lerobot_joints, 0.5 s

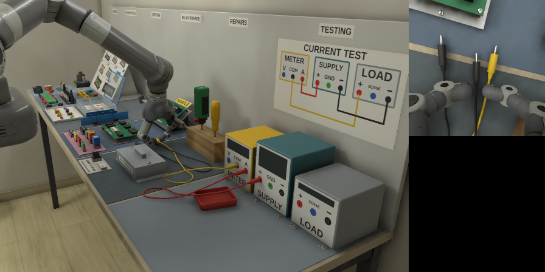R joints -57 70 -58 102 67 70 -69, 599 191 18, 5 19 -98, 99 14 8, 15, tips 0 -20 158, 30 125 157, 0 18 160, -30 124 157. Torso joints 829. Base. Camera 26 -950 509, 53 77 -35, 83 -56 0
{"j1.pos": -57.1, "j2.pos": 70.4, "j3.pos": -57.5, "j4.pos": 102.1, "j5.pos": 67.4, "j6.pos": 70.2, "j7.pos": -69.1, "grip.pos": 10, "thumb_x.pos": 0.0, "thumb_y.pos": -19.8, "thumb_z.pos": 157.7, "index_x.pos": 30.3, "index_y.pos": 124.9, "index_z.pos": 156.7, "middle_x.pos": 0.0, "middle_y.pos": 18.0, "middle_z.pos": 160.1, "ring_x.pos": -30.3, "ring_y.pos": 124.3, "ring_z.pos": 157.0, "t1.pos": 829.4, "forward.pos": 0.0, "left.pos": 0.0, "turn_left.pos": 0.0}

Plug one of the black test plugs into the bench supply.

{"j1.pos": -57.4, "j2.pos": 71.0, "j3.pos": -56.6, "j4.pos": 103.0, "j5.pos": 69.3, "j6.pos": 68.9, "j7.pos": -69.8, "grip.pos": 10, "thumb_x.pos": 0.0, "thumb_y.pos": -19.3, "thumb_z.pos": 157.9, "index_x.pos": 30.3, "index_y.pos": 125.2, "index_z.pos": 156.5, "middle_x.pos": 0.0, "middle_y.pos": 18.1, "middle_z.pos": 160.0, "ring_x.pos": -30.3, "ring_y.pos": 124.6, "ring_z.pos": 156.7, "t1.pos": 829.4, "forward.pos": 0.2, "left.pos": 0.0, "turn_left.pos": 0.0}
